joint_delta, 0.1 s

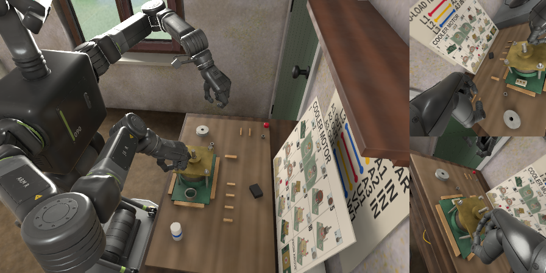R joints 105 33 -105 134 54 -72 76, 365 -45 104, 6 -11 -99, 85 52 -1, 2, tips 18 34 106, 19 58 109, 6 45 63, -10 43 56, -22 42 51. L joints 111 63 -102 117 86 -55 22, 454 207 165, 0 0 -100, -82 57 0, 9, tips 17 -30 106, 18 -64 108, 6 -43 74, -10 -40 66, -22 -39 60. Torso joints 291. Base. Camera 546 -530 744, -13 70 -70, 99 15 -3

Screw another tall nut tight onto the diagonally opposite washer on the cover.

R501386514463560288799498t501505498i501491495m500500501r500499500l501499501 L502500501500502498499501t500500500i500499501m500500499r500500500l501500500 T499 B500500500
